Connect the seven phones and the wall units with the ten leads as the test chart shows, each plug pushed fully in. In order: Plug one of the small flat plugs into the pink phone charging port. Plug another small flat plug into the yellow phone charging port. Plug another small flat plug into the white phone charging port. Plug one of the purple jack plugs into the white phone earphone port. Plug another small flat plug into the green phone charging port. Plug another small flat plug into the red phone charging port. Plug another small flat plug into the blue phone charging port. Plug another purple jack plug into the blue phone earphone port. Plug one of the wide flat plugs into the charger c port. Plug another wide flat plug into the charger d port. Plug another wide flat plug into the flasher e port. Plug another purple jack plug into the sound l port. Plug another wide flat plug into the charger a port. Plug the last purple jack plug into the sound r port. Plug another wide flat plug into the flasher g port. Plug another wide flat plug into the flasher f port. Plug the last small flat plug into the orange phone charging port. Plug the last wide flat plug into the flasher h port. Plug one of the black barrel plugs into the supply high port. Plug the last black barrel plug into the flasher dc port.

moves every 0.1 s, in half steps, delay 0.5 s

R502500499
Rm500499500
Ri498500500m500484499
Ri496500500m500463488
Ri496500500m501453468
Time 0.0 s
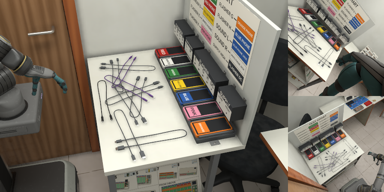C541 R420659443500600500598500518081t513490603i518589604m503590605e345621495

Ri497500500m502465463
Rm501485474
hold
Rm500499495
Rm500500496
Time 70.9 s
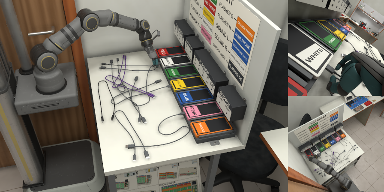C541 R514733585522597506520502402010t514524590i515555591m505537557e434657569

hold
hold
hold
hold
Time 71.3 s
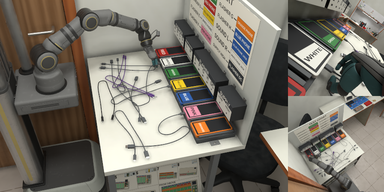C541 R514733585521597506520502402010t514524590i515555591m505537562e434657569

R498488496
R494476496
R484462494
R472452490
R464442483499496498500
R460434474499490494500
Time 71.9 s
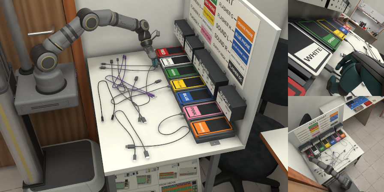C541 R514733585521597506520502402010t514524590i515555591m505537562e434657569

R459436461496474486500
R460442452494458481500
R461454449489446481500
R465466454488442481500
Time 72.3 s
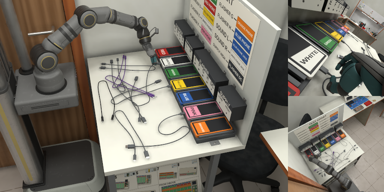C541 R511728584522597506520502402010t514524590i515555591m505537562e432652568

R469476459485440485500
R474482459484438489500
R476486460486438493500
R478490459486436497500
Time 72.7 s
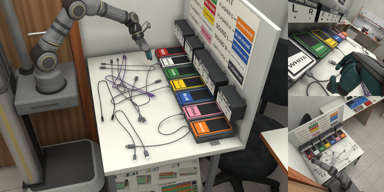C541 R505717579528596508533498405010t514524590i515555591m505537562e421638562

R479492461487436499500
R480494463486436504500
R481496460488438507500
R483498461491438510500
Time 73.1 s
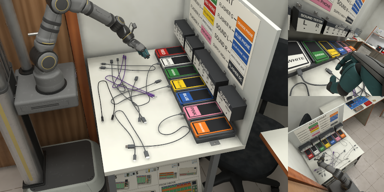C541 R499711571534593512567485427010t514524590i515555591m505537562e406626551

R483500460495436513500
R484502457496436517500
R483506455502438519500
R485510454506438519500
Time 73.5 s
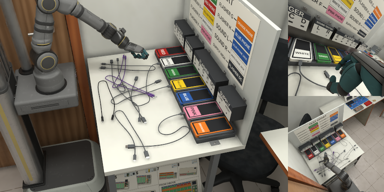C541 R495710565530594516587480455010t514524590i515555591m505537562e400623544

R485516454513440520500
R483522451520442522500
R480540443525448522500
R478558440528456519500
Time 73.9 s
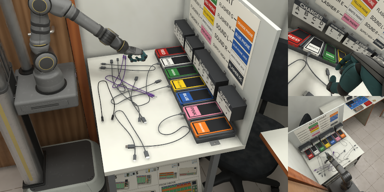C541 R492710559516597520599486492010t514524590i515555591m505537562e396622539

R481570451521470513500
R489570470
R494548487
R498524494
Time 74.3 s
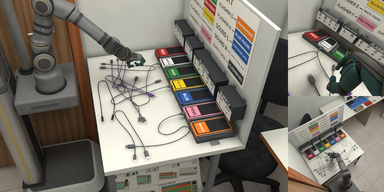C541 R488712551496596528596496527010t514524590i515555591m505537562e403623538

hold
hold
hold
hold
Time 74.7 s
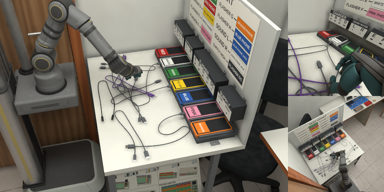C541 R484724542480591537588500547010t514524590i515555591m505537562e420631536

hold
R501500502
hold
R501500502
hold
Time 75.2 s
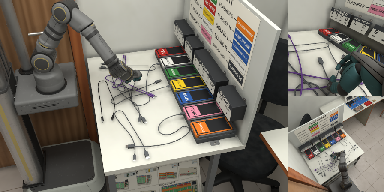C541 R484726542480591537589500547010t514524590i515555591m505537562e420631535

hold
hold
hold
hold
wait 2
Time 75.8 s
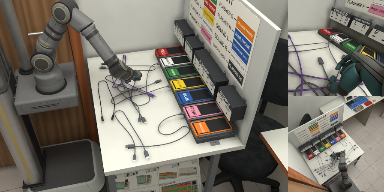C541 R484726542480591537589500547010t514524590i515555591m505537562e420631536

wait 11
R499496503t500499500i500501500
R495476518497504499500t500498500
R489450540497508497500
R479428572494514496500
R469422600491518495500
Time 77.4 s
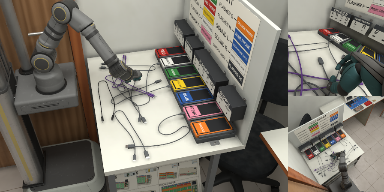C541 R484726542480591537589500547010t514524590i515555591m505537562e420631536

R462434623489522496500
R456454636488522497500
R456484641488522497500
R458510636488522497500
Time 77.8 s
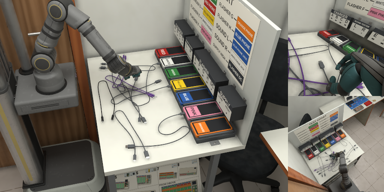C541 R482719548483592536590500543012t514522590i515556591m505537562e412626537

R467526610491518495500
R477530579494514496500
R483532557497510497500
R486534548496508500500
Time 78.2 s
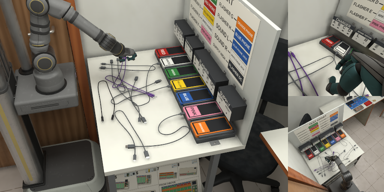C541 R476711568489594532595500532012t514522590i515556591m505537562e396622538

R487536545496506500500
R487542545
R488546544e528512540
R492536532500502500500e522510532
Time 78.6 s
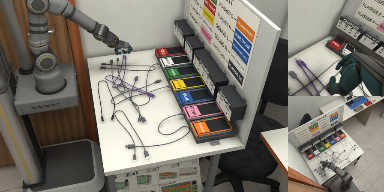C541 R471715586494596527598500522012t514522590i515556591m505537562e393621540

hold
hold
R500500500
hold
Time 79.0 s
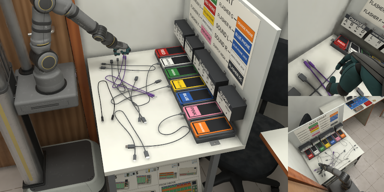C541 R469722594495597525598500519012t514522590i515556591m505537562e397622544

hold
hold
hold
Ri502497501
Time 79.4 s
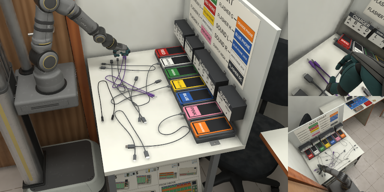C541 R468726597496597526598500519012t514522590i515556591m505537562e400624548

hold
Ri502496501
Ri501496501
Ri501496501
Ri501496501
Ri501496501
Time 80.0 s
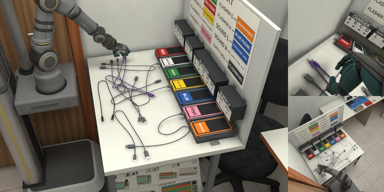C541 R468726597496597526598500519011t514522590i516555592m505537562e400624548

Ri500496500
Ri500496500
Ri500496500
Ri500496500
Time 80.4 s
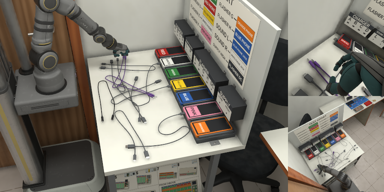C541 R468726597496597526598500518009t514522590i517550593m505537562e400624548

Ri500496500
Ri500496500
Ri499496500
R501504497i499496500
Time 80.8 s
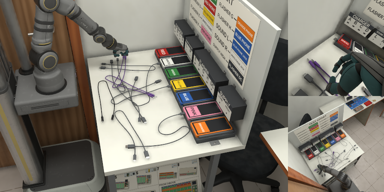C541 R468726597496597526598500518006t514522590i518545594m505537562e400624548

R501514497
R501524497i500499501
R501530497i500501502
R501530497
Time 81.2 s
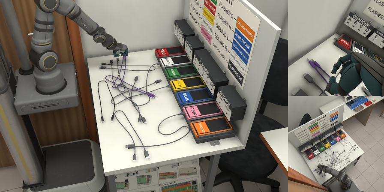C541 R468726597496597526598500518004t514522590i518540594m505537562e400624548

R500528500i500502502
R500528500i500502502
R500528500
R504524498i500501502
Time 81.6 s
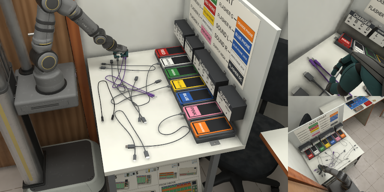C541 R468729597495597526598500518003t514522590i517538595m505537562e403625549

R513516499i500501502
R522506499i500501502
R529502501i500502502
R529498501i500503502
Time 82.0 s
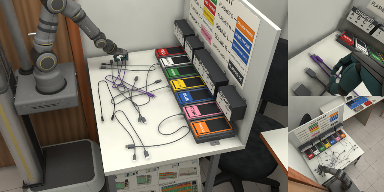C541 R468734597495597526598500518004t514522590i517540597m505537562e407626550

R529498501i500503502
R528500499
R529500501i501502501
R529500501i501502501
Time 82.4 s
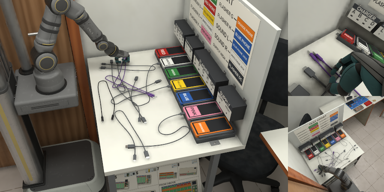C541 R470736597495597526598500519005t514522590i517542600m505537562e410627551

R529498501i500502501
R526496500
R517492499i500501501
R508484499i500501501
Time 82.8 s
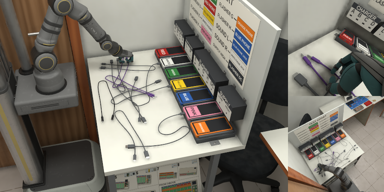C541 R475736597495597526598500519006t514522590i517545602m505537562e413629551

R502474499i500501501
R500470500i500502501
R500478500i500502501
Ri500502501
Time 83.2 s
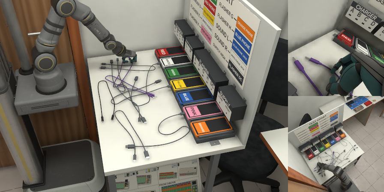C541 R480736597495597526598500519007t514522590i517546603m505537562e415630551

hold
hold
hold
R501488497i498517500
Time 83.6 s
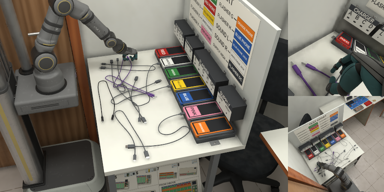C541 R480732597496597526598500519008t514522590i518548604m505537562e413629550

R501480497i495522490
R501476497i496515486
R500480500i497505488
Ri500495494
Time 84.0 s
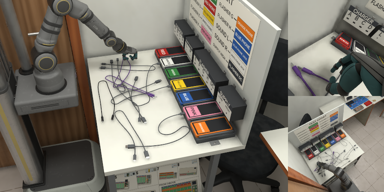C541 R480731597495597526598500519009t514522590i518550605m505537562e412628550

Ri501491499
Ri501495500
Ri501495500
Rt500498500i500499500
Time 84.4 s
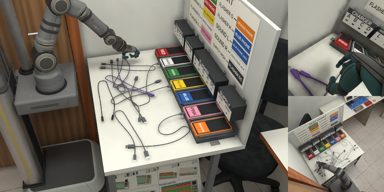C541 R480728597496597526598500519018t514522590i514567594m505537562e410627550

Rt500502499i500496498m500500499
Rt500499500i500499500m500499500
Rt500502499i501496499m500500499
Rt500500501i500499501m500500501
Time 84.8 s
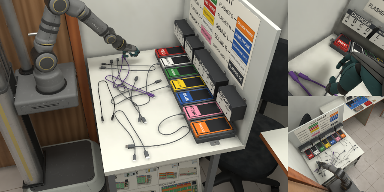C541 R480727597496597526598500519014t514522590i514560592m505537562e409627550

Rt500502500i500498500m500501500
Rt500506499i500495499m500500498
Rt500501500i500499500m500500501
R485496506505492502500m500500501
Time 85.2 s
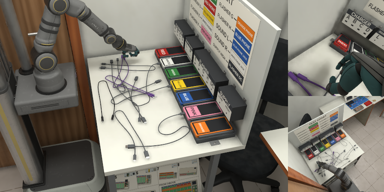C541 R480727597496597526598500519013t514522590i514558591m505536562e409627550

R468492516511484504500
R461508521512482503500
R467534519510484502500
R478540516
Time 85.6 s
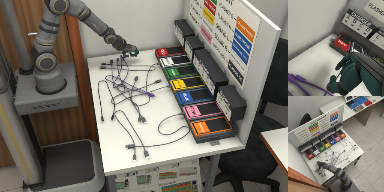C541 R480727597496597526598500519007t514525590i515554591m505537561e409627550

hold
R496510502
R499502498
hold
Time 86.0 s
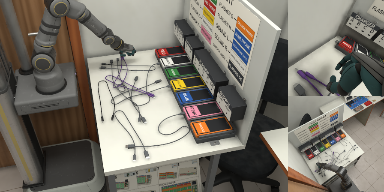C541 R474729600491595530596500527010t514524590i515555591m505537562e413627543

hold
hold
hold
hold
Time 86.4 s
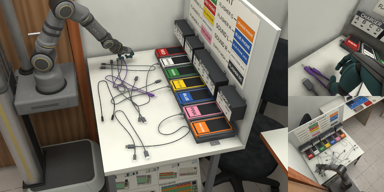C541 R473732601491595531596500529010t514524590i515555591m505537562e416629543

hold
hold
hold
hold
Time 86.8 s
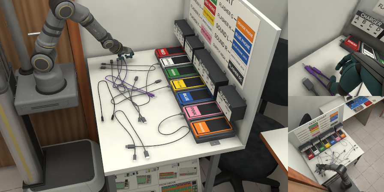C541 R473732601490595531596500529010t514524590i515555591m505537562e416629542

hold
hold
hold
hold
